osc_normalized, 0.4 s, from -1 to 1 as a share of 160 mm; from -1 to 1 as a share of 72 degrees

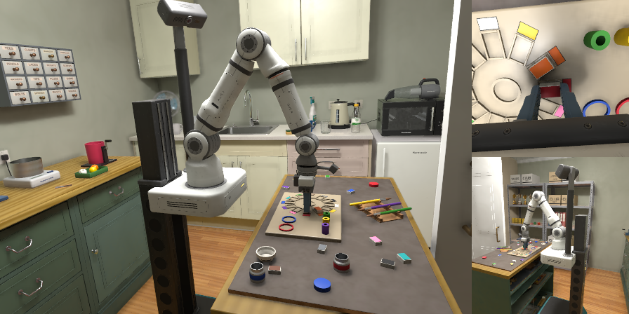R 455 -16 46, -1 0 -100, 3 -100 0, 30. Base. Camera 586 -1019 486, -35 91 -24, 94 34 -7

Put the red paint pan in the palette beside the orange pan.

[0.001, 0.000, -0.022, 0.000, 0.000, 0.000, 0.55, 0.000, 0.000, 0.000]
